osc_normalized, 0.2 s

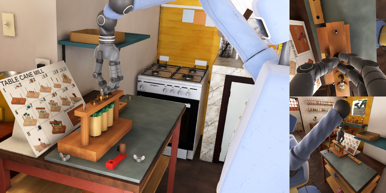R 669 110 220, -3 0 -100, -100 0 3, 0, tips 0 -9 175, 15 11 177, -15 8 177. Base. Camera -29 1018 573, 47 -82 -32, -85 -51 6

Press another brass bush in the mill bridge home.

[-0.021, 0.079, 0.183, 0.004, 0.012, 0.000, 0.84, 0.000, -0.015, 0.002, 0.000, 0.009, 0.001, 0.000, 0.012, 0.001, 0.000, 0.000, 0.000]
